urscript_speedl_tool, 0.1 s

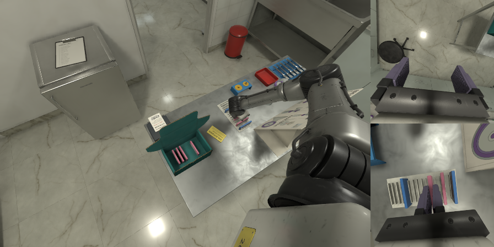R 317 800 496, 43 86 27, 53 0 -85, 7. L -396 368 -335, -11 96 25, 81 -6 58, 94. Base. Head -54 62. Camera 874, 0 88 48, 100 0 0

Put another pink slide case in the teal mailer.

speedl(in_tool([-0.084, -0.002, -0.115, 0.36, -0.01, -0.58]), a=5) # right
rq_move(255) # right
speedl(in_tool([0.000, 0.000, 0.000, 0.00, 0.00, 0.00]), a=5) # left
rq_move(0) # left
set_base([0.000, 0.000, 0.00])
set_head([0.00, 0.00])
